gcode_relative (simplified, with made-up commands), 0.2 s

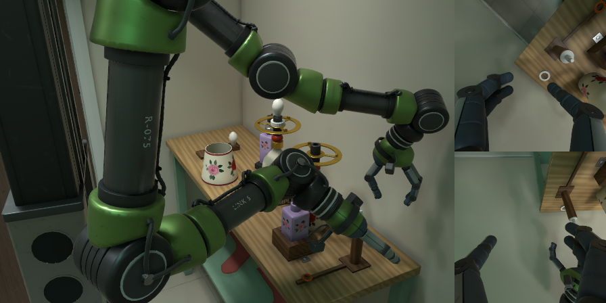R 463 -128 236, 66 18 -73, -26 97 1, 107, tips 0 -63 145, 12 61 146, -12 61 146. L 633 40 208, 12 -5 -99, -71 69 -12, 53, tips 0 36 145, 12 -34 147, -12 -34 147. Base. Camera 26 -745 792, 21 87 -44, 97 -25 -3

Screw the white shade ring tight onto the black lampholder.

T1 G91 G1 X0.0 Y0.0 Z0.0 A0.0 B0.0 C0.0 S107.2
T2 G91 G1 X1.2 Y16.8 Z6.7 A0.8 B0.5 C-8.3 S52.8
